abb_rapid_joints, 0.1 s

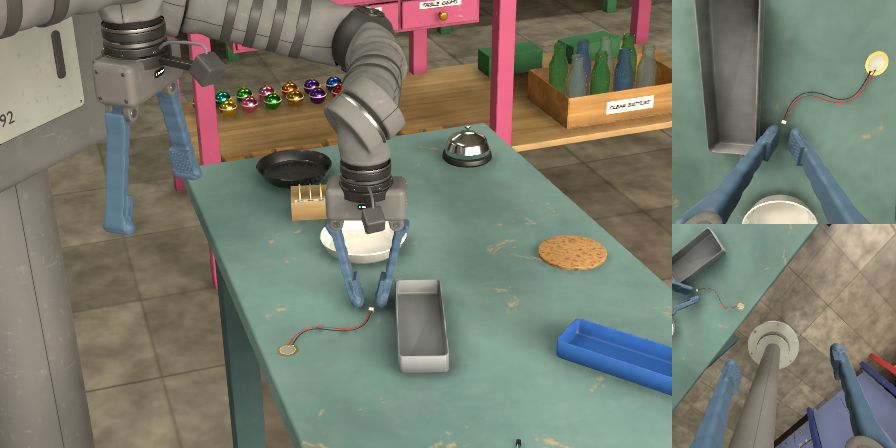R joints 118 37 -96 119 -100 108 -143, 400 -115 258, 0 0 -100, 15 -99 0, 124. L joints 68 39 -76 106 -145 115 -38, 496 164 15, 0 0 -100, -90 -44 0, 13. Camera 1148 -917 770, -48 75 -46, 85 53 -4
T_ROB_R: MoveAbsJ [118.3,37.2,-96.4,118.9,-99.6,108.0,-143.2], vmax, fine, tool0;
T_ROB_R: g_MoveTo 124.0;
T_ROB_L: MoveAbsJ [68.1,39.3,-76.4,106.0,-144.7,115.2,-37.8], vmax, fine, tool0;
T_ROB_L: g_MoveTo 13.4;

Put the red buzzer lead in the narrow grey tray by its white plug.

T_ROB_L: MoveAbsJ [69.0,36.0,-76.7,102.3,-144.8,115.2,-37.8], vmax, fine, tool0;
